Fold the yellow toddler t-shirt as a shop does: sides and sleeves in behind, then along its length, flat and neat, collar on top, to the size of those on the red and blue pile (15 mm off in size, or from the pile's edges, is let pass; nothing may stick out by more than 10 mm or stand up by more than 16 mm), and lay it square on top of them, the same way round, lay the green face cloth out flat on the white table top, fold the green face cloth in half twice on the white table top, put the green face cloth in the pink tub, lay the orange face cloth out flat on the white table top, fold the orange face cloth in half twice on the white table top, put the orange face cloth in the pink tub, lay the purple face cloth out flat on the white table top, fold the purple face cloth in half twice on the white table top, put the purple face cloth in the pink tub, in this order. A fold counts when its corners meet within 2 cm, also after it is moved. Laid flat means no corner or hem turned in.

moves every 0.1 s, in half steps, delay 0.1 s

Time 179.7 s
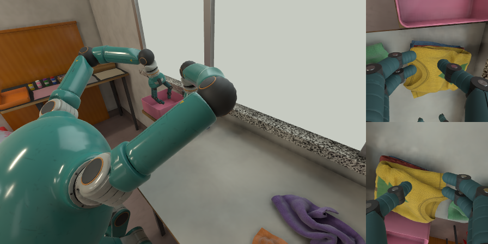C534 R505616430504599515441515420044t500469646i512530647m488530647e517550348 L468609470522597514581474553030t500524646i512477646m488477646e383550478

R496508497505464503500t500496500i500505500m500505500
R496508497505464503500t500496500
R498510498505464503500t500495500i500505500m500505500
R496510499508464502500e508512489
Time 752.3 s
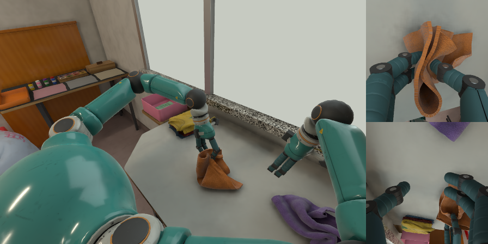C534 R570617355484595528430510429049t500467645i512532646m488533646e552577269 L517630382520595476561469427004t500511644i512490646m488489645e446571438

L478526528489500494500
L478524528491500494500e458514528
L478522528493500495500
L478520526495500495500
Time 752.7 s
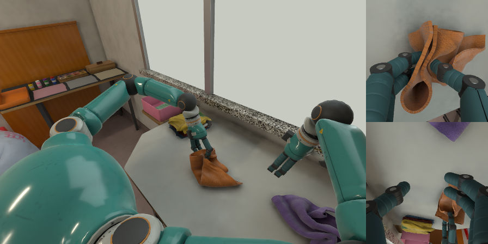C534 R570617355484595528431510429049t500467645i512532646m488533646e552577269 L512636388525592470559461430004t500511644i512490646m488490645e436576445

L481518525495500495500
L481516525495500495500
L481514523495502495500
L484512519495502497500t500489495
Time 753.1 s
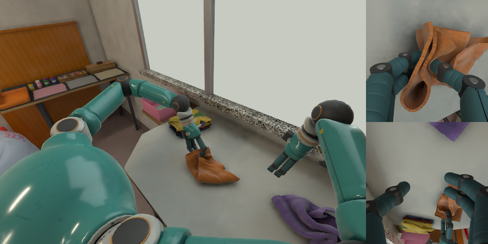C534 R570617355484595528430510429049t500467645i512532646m488533646e552577269 L507640393529590466557456431004t500511645i512490646m488490645e428579449

L487510516495500497500
L492506511
hold
hold
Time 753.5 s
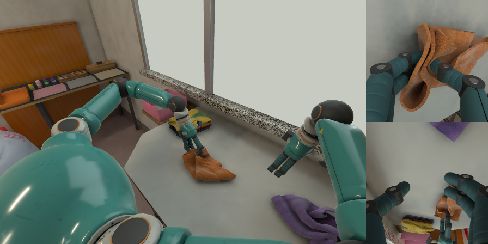C534 R570617355485595528430510429049t500467645i512532646m488533646e553577269 L505641396530588464556453432004t500511645i512490646m488490645e422582451

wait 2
L499502504505500503500i500508497m500506498
L497502505509500508500t500493497i500505498m500503499
L495502507511500508500t500503500i500496500m500495501
L495504507511500508500t500506501i500494501m500494502
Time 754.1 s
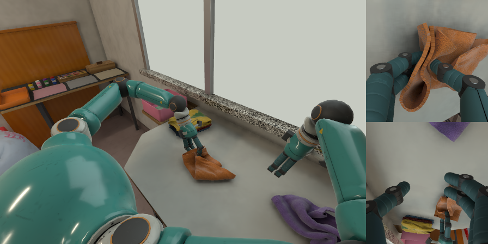C534 R570617355485595528430510429049t500467645i512532646m488533646e552577269 L505642396528590467558457431004t500511645i512490646m488489645e423581451

L493504507510500510500t500515501i500485501m500486502
L493502507510500510500t500508501i500492500m500493501
L495500507513500509500t500513500i500488500m500489500
L495500507513500509500t500503500i500497500m500497500
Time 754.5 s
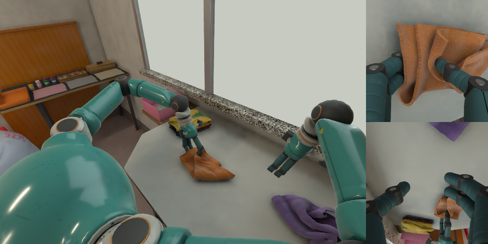C534 R570617355485595528431510429049t500467645i512532646m488533646e553577269 L503642398521594474560466428026t500522646i512479647m488479647e426579450

L495500507511500508500t500509500i500491500m500490500
L494500509511500508500t500503500i500497500m500496500
L495500507511500508500t500511500i500489500m500489500
L495498507511500508500t500503500i500497500m500497500
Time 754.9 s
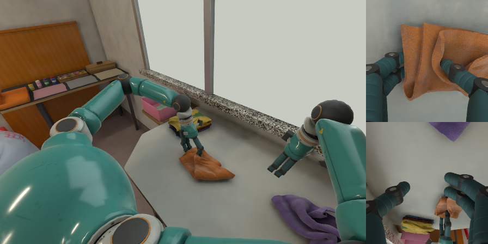C534 R570617355485595528431510429049t500467645i512532646m488533646e553577269 L502643400515597482562476425042t500530646i512471647m488471647e429576448

L493498507510500510500t500510500i500490500m500490500
L493500507510500510500t500503500i500497500m500497500
L495498507511500508500t500510500i500489500m500489500
L495496507511500508500t500508500
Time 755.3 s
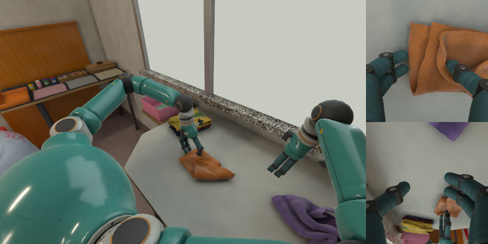C534 R570617355485595528431510429049t500467645i512532646m488533646e552577269 L500642402508599489563487424057t500538646i512464647m488464647e432575446

L497498505507500505500
L498500502
L493500507e489492504
L489500514
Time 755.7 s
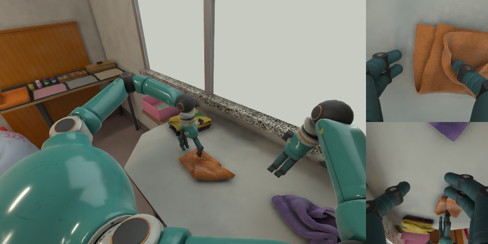C534 R570617355485595528431510429049t500467645i512532646m488533646e552577269 L499642403504600495564493423072t500546646i512456647m488456647e434573445

L486500520
L484498521
L484490517
L487480514
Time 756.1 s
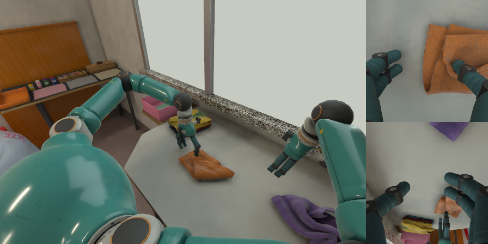C534 R570617355484595528430510429049t500467645i512532646m488533646e552577269 L496642407505600494564493423073t500546646i512456647m488456647e430572447

L494464509
L497454504
L500468500
hold
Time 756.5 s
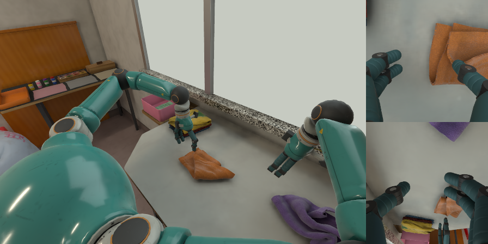C534 R570617355485595528430510429049t500467645i512532646m488533646e553577269 L494635409505600494564493423073t500546646i512456647m488456647e427570447

hold
hold
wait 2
R495500505498502500500 L502500498500494500500t500499500
R490500508 L504498499500486500500t500500499
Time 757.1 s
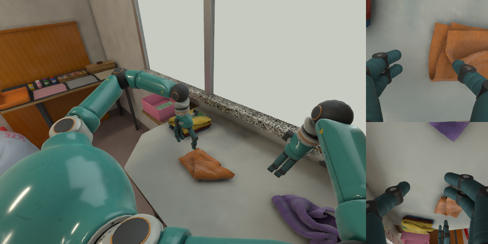C534 R570617355485595528430510429049t500467645i512532646m488533646e552577269 L494633409505600494564493423073t500546646i512456647m488456647e427569447

R486500509496502497500 L506498499502482502500t500496500i500503500m500503500
R484500511496502497500 L508498500502480502500t500498500i500502500m500502500
R483502513496502497500 L509498498502476502500t500496500i500503500m500503500
R481502513496502497500t500501500m500499500 L508498500502474502500t500498500e509492494
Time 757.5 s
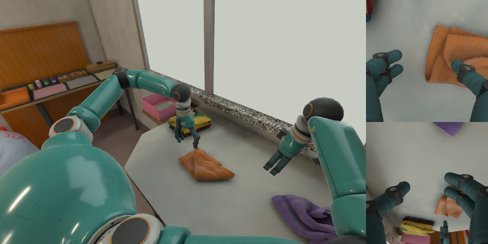C534 R567617357486595526430509430049t500467645i512532646m488533646e553577271 L496633408504600496573494432069t500544646i512457647m488457647e429569447

R479502512494502499500t500500501 L508498500502474502500t500496500i500503500m500503500e510486492
R479504514494502499500 L509500498502472502500t500498500
R479504514495502497500 L511500498502470502500t500496500i500503500m500503500
R477506514495504497500t500501499 L510500500502470502500t500499500
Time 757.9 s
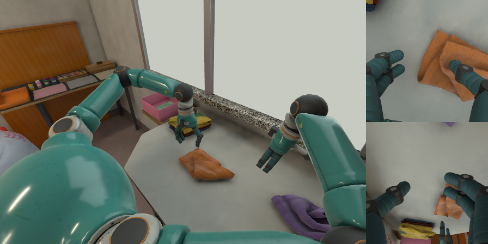C534 R563617359488597523429508430049t500467646i512532646m488532646e553576274 L497633408503600497585496448064t500540646i512460647m488460647e431566445

R476506516495504497500t500501499i500499500 L508498500502470502500t500496499i500503499m500503499
R476506516495502497500 L508498500502468502500t500499500i500503500m500503500
R476508516495502497500 L510500500502466502500t500496500i500503500m500503500
R476508516494502499500 L510500500502466502500t500499500
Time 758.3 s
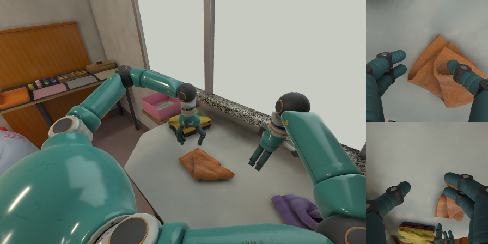C534 R558619363492598519427507432048t500468645i512532646m488532646e554576278 L499632408501600499595498470058t500537645i512463646m488462647e434566443

R477508514494504499500m500499500 L508500502500466502500t500496500i500503500m500503500
R475508513495504497500e500492522 L508500502500466500500t500499500
R475508513495502497500t500504500i500497500m500497500 L508502502500466500500t500496500i500503500m500503500
R477510514493502496500t500500501i500500501m500500501 L508500502500466500500t500499500
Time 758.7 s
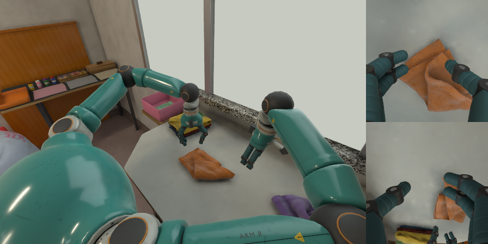C534 R552621366494599515426506433047t500468645i512532646m488532646e554575283 L501633408500600500600500495052t500535645i512465647m488465647e436565442

R479512512493502496500t500503500i500497500m500497500 L508502502500468500500t500496500i500503500m500503500
R477512512492502498500t500499500i500499500m500499500 L508502502500468500500t500499500i500501500m500501500
R478514510494502499500i500499500 L506502501500468500500t500500501i500501500m500501500
R480514510494502499500t500499500 L506502501500470500500t500499500i500501500m500501500
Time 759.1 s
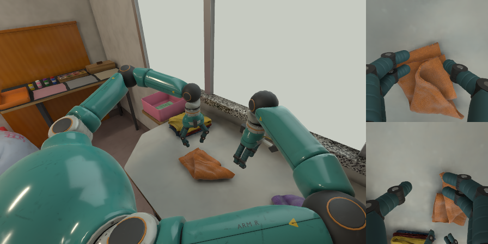C534 R547623368496599510425504434043t500470645i512530647m488530647e554575288 L503633409500600500598500521047t500532645i512468647m488468647e437565441

R482514511494502499500 L506502501500470500500t500499500e505490493
R482516511492502498500 L506504501500470500500
R482516507492502498500 L504504501500474500500i500502500m500502500
R484514507495502497500t500501500i500499500m500499500 L504504503500476500500t500499500i500501500m500501500
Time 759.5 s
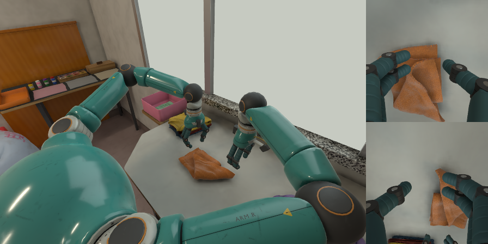C534 R543626370498600505424501435044t500469645i512530647m488530647e553576293 L504634409500600500590500543046t500532646i512468647m488468647e438564440

R486514507496500497500 L504502503500476500500t500496499i500503499m500503499
R486514507496500499500 L504502501500478500500t500499500i500501500m500501500
R489514506496502499500 L504502501500482500500t500497499i500503499m500503499
R491510504496502499500 L504502503500484500500t500501500i500501500m500501500
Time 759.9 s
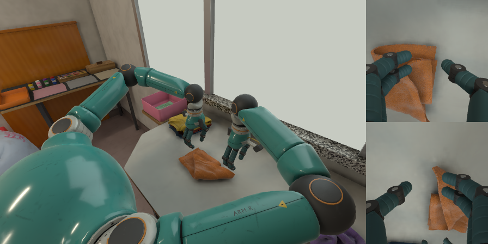C534 R540629372499600501423500436043t500469645i512529647m488529647e553577297 L505634409500600500581500558042t500529645i512470646m488470646e438564440

R494506501
hold
R500500500 L500500498500500500500
hold
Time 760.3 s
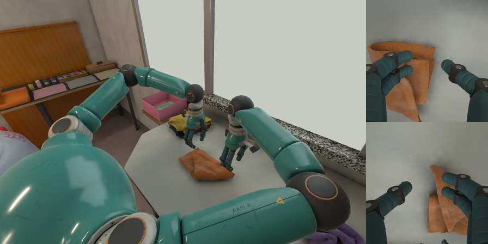C534 R538631372500600500423500436042t500469645i512529647m488529647e553578299 L506634410500600500577500564041t500530645i512471646m488471646e439564440

R500500502 L500502500
R503504507 L497504504
R508510512498500502500 L496508507500500502500
R509516516497500504500 L496512509497500504500
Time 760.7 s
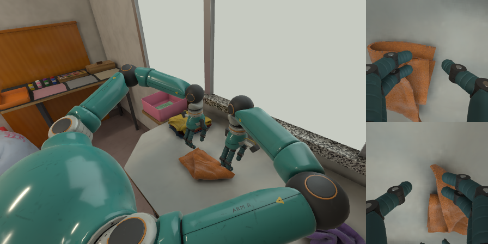C534 R539631373500600500423500436042t500469645i512529647m488529647e553578299 L505635410500600500577500564041t500530645i512471646m488471646e439564440

R509518518 L496516507497500504500
R507520518498500502500 L496516507497500504500
R505522517497500504500 L498516508497500504500
R504524513 L499518506
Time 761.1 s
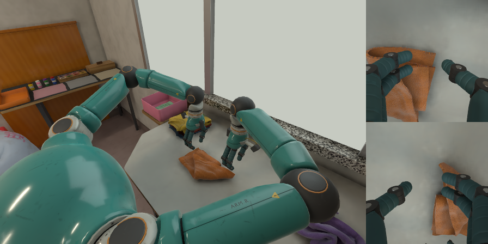C534 R540635376498600498423497436042t500469645i512529647m488529647e552580303 L505638412498600498577503564041t500530645i512471646m488471646e439566441

R502526509500500502500 L500520502498500502500
R499526506500500502500 L500518500
R497524505 L500516500
R497520504 L500514500
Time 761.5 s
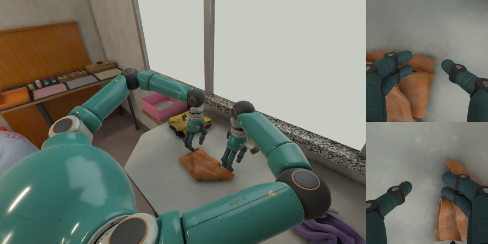C534 R541640379496600496423494436042t500469645i512529647m488529647e552583306 L504642412496600496577505564041t500530645i512471646m488471646e439569441

R496516499 L500512500
R495510497 L502508498
R493504495 L503502496
R489500492e501492494 L503500496
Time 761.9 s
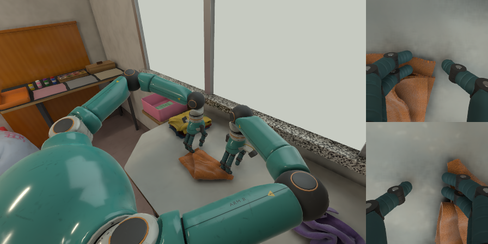C534 R540644379496600497423495436042t500469645i512529647m488529647e552585306 L505644412496600496577505564041t500530645i512471646m488471646e440570441

R488500489 L505500495
R486500489 L505500495
R486500489 L505498493
R484500487 L505500493
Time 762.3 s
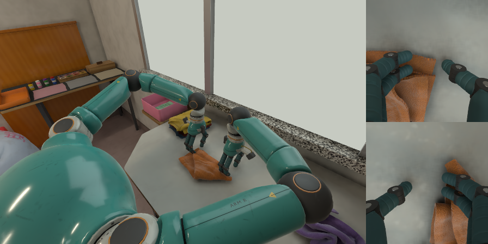C534 R537644377496600497423495436042t500469645i512529647m488529647e552584304 L505644411496600496577505564041t500530645i512471646m488471646e441570441

R484500487 L505500493
R486500487 L505500495
R486500489 L505500495
R486500489 L505500493
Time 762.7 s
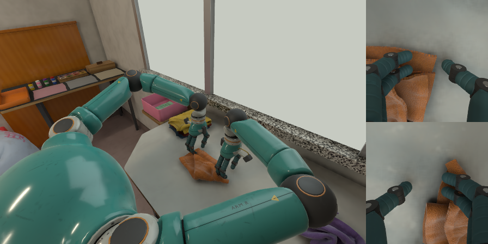C534 R534644374496600497423495436042t500469645i512529647m488529647e553584302 L507644410496600496577505564041t500530645i512471646m488471646e442570440

R488500489 L503500495
R489500492 L503500495
R491500494498500500500
L502500498
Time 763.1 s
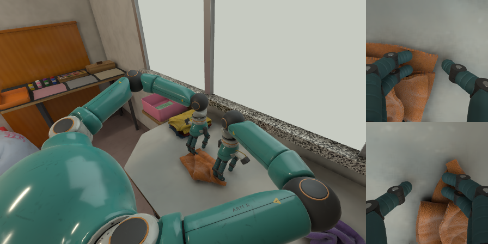C534 R531644372496600497423495436042t500469645i512529647m488529647e553584301 L508644409496600496577505564041t500530645i512471646m488471646e443570439

hold
hold
R502490500 L501500496500504500500
R502480502i500501500m500501500 L503500495500508500500
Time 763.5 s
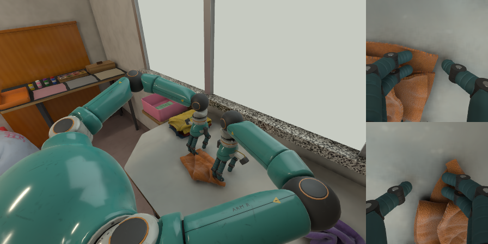C534 R531644371496600496423494437042t500469645i512529647m488529647e553583301 L508644408496600496577505564041t500530645i512471646m488471646e443570439

R502478502500504500500 L503500495500510500500
R502482500500508500500 L503500495500510500500
R502488500500512500500 L505502495500512500500
R502492500500516500500t500499500 L505502495500514500500
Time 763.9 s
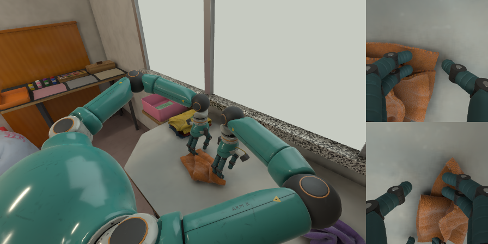C534 R531640371496600496421494439043t500469645i512530647m488529647e553582301 L508644407496600497581505558041t500530645i512471646m488471646e444570438

R500494500500520500500 L503502496500512500500
R498494498500520500500 L500502498500510500500
R498494498500520500500 L500504498500508500500
R499496496500520500500i500501500m500501500 L500504500
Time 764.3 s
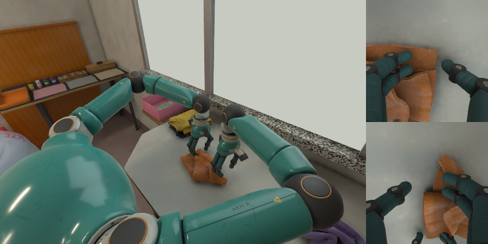C534 R531638371496600497413495450044t500469645i512530647m488530647e553581300 L509645407496600497586505551041t500530645i512471646m488471646e445571438

R497498495500520500500 L500504500
R497498495500520500500
R495498493500518502500
R495498493500516502500t500499500m500501500 Lm500499501
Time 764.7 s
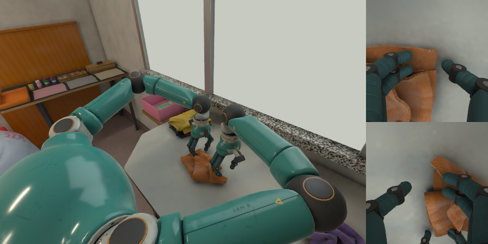C534 R531638370495600498407495464045t500469645i512530647m488530647e553580299 L509645406496600497587505549041t500530645i512471646m488472646e446572438

R495500493500514500500 Lt500500501i500499501
R495500495500512500500
hold
Lm500499500
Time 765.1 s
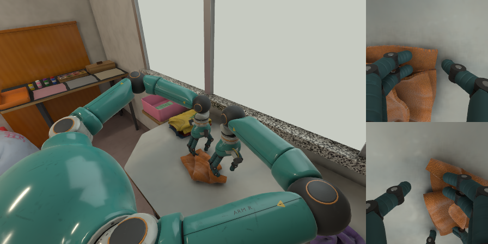C534 R530637369495600499403494474046t500468645i512530647m488531647e553580297 L509645406496600497587505549041t500530646i512471647m488471647e446571438

hold
Lt500501500
Lt500497500i500503500m500503500
L496502499t500496499i500503499m500503499
L495502497t500492498i500506499m500505499
L495502497t500490497i500508498m500507498
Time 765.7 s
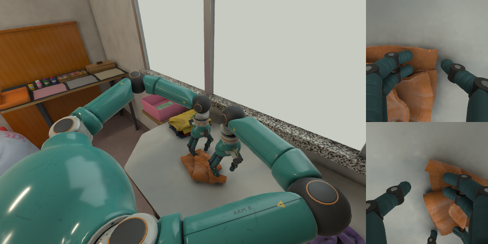C534 R529637369494600499403494475046t500468645i512530647m488531647e553580297 L509645406496600497587505549038t500528646i512472647m488473647e445571438

L496502499t500494498i500505499m500505499
L496502499t500493499i500506499m500507499
L495502497i500505499e498494500
L495500497t500495499i500505499m500505499e496488499
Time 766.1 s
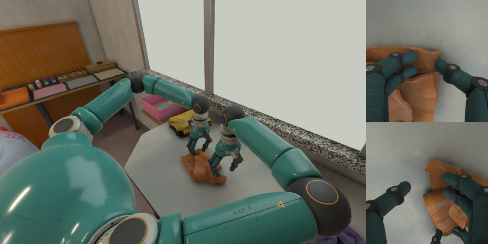C534 R529637369494600499403494475046t500468645i512530647m488531647e553580297 L508645406496600497587505549023t500519643i512479645m488479645e445571438

L495500497t500496500i500505500m500505500e496494501
L496500497t500496500i500504500
L496500497t500497500i500504500m500504500
L495500497t500496499i500504499m500504499
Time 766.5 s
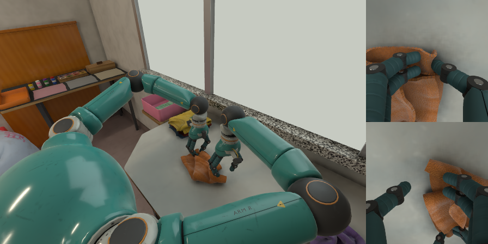C534 R529637369494600499403494475046t500468645i512530647m488531647e553580297 L507645405496600497587505549013t500514643i512484645m488484645e444570438

L495502497t500496499i500504500
L496502499t500495499m500504500
L496500499
Li500504499
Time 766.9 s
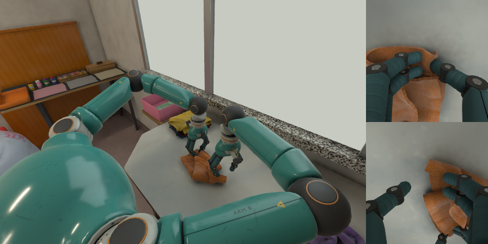C534 R529637369494600499403494475046t500468645i512530647m488531647e553580297 L506645405496600497587505549010t500513643i512486645m488486645e444570439

Lt500495498i500506498m500504499
L500502500t500495499
hold
hold
Li500507498
Lt500495498m500502500
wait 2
R496506499500498502500 Li500508498
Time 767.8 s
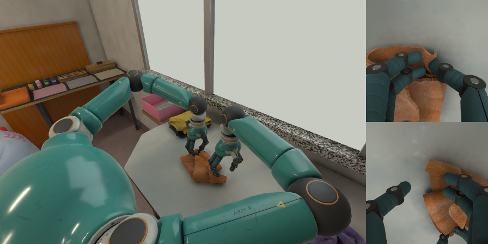C534 R529637369494600499403494475046t500468645i512530647m488531647e553580297 L506645404496600497587505549005t500511644i512485646m488491645e444570439

R490510498497498504500
R488514498497496504500
R490516500499496506500 Lt500494498m500502499
R492516500e500500500
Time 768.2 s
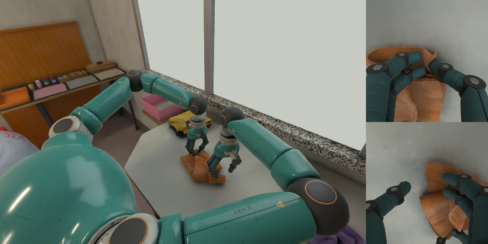C534 R528639369493600497404492473046t500468645i512530647m488531647e553581298 L506645404496600497587505549005t500511643i512486646m488491645e444570439

R496516499499498504500
R500514500
R500514500 Li500505499m500503500
R500512500 Lt500496499
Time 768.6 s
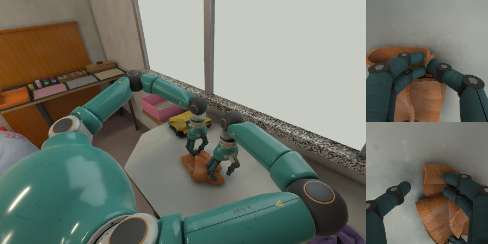C534 R527643368490599496405489472046t500468645i512530647m488531647e553582298 L505645404496600497587505549001t500508643i512489645m488492644e444570439

R500510500
Lt500495498i500506498m500503499
Lm500504499
hold
